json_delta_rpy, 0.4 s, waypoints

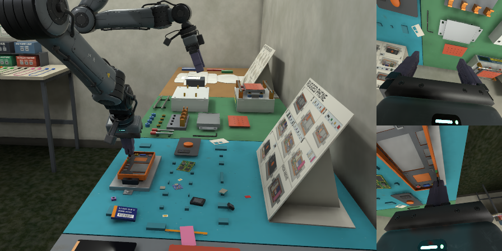R 74 -105 54, 1 44 -90, -100 0 -1, 3. L 276 248 260, 34 0 -94, 0 100 0, 94. Base. Camera 324 -1087 458, -7 95 -31, 100 7 1

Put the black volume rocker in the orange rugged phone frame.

{"right": {"position": {"x": 0.0, "y": -0.9, "z": -1.5}, "rotation": {"roll": 3.8, "pitch": -0.1, "yaw": 0.0}}, "left": {"rotation": {"roll": -0.1, "pitch": 0.0, "yaw": 0.0}}}
